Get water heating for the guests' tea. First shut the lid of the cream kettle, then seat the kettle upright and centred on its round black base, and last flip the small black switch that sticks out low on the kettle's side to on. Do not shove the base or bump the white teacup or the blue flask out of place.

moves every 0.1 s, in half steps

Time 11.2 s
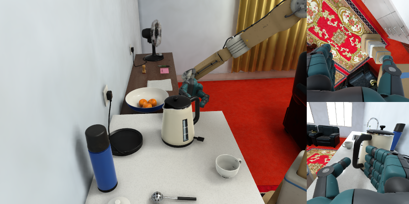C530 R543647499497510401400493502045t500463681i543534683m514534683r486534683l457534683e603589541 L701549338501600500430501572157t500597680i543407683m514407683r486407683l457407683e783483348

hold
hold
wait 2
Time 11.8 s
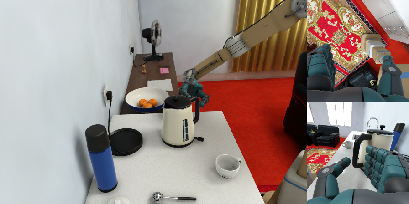C530 R543647500497510401400493502045t500463681i543534683m514534683r486534683l457534683e603589541 L701549338501600500430501572157t500597680i543407683m514407683r486407683l457407683e783483348

hold
hold
R504504485
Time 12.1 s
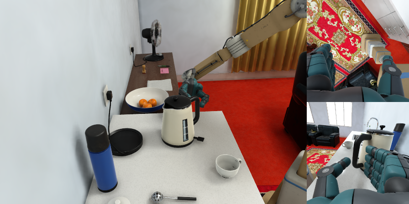C530 R543647500497510401400493502045t500463681i543534683m514534683r486534683l457534683e603589541 L701549338501600500430501572157t500597680i543407683m514407683r486407683l457407683e783483348

R507506470500500498500
R511508458498502498500
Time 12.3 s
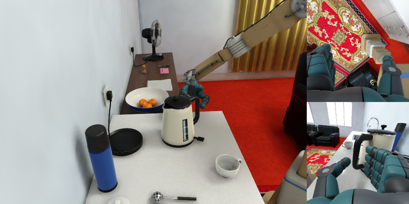C530 R543647496497510401400493502045t500463681i543534683m514534683r486534683l457534683e605589542 L701549338501600500430501572157t500597680i543407683m514407683r486407683l457407683e783483348

R514508453498502498500
R515506459498502498500
